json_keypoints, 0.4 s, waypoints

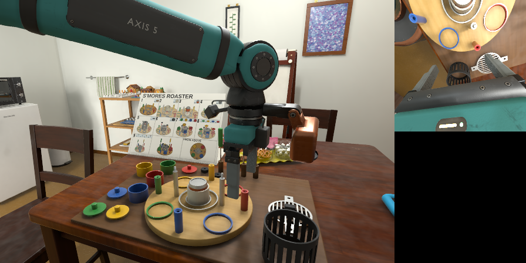R 451 -366 141, 0 1 -100, 100 -7 0, 110. Camera 36 -459 359, 87 41 -27, 42 -91 -3
{"arm": {"points": [450.3, -366.8, 260.7, 385.9, -361.2, 140.5, 515.6, -370.4, 140.9]}}

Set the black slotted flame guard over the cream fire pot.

{"arm": {"points": [417.6, -457.6, 246.3, 352.7, -460.1, 126.3, 482.6, -455.7, 126.3]}}
